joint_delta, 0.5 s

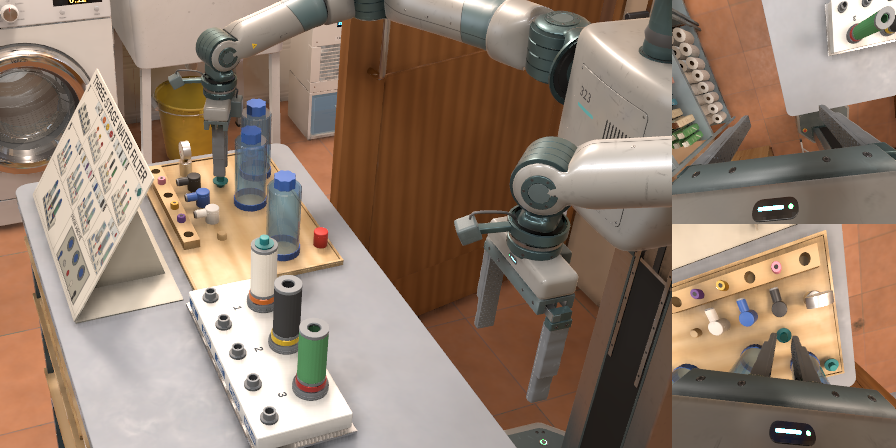R joints 86 65 -99 79 -89 77 -145, 608 -565 58, 0 0 -100, -35 -94 0, 27. L joints -24 130 28 122 -59 70 -136, 467 352 307, 0 0 -100, 0 -100 0, 128. Torso joints 760. Base. Camera 1021 1113 1110, -31 -76 -57, -94 34 6

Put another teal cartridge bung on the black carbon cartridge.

R478497499496494474501500 B500500500
